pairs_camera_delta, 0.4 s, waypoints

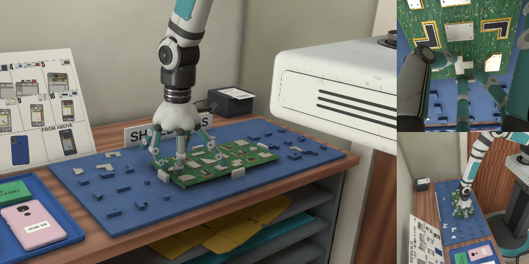R -53 68 1004, -4 93 36, -39 31 -87, 35, tips 0 -26 146, 104 -34 137, 15 20 146, -15 20 146, -102 -33 138. Base. Camera 474, 5 -93 -36

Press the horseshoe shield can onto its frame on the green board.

position x=-22 y=-45 z=-2 rotation rx=-0.3 ry=+6.7 rz=+2.5 grip=+9 thumb thumb_x=+0 thumb_y=-4 thumb_z=+0 index index_x=+8 index_y=-3 index_z=-8 middle middle_x=+2 middle_y=+4 middle_z=+0 ring ring_x=-3 ring_y=+4 ring_z=+0 little little_x=-10 little_y=-4 little_z=-9
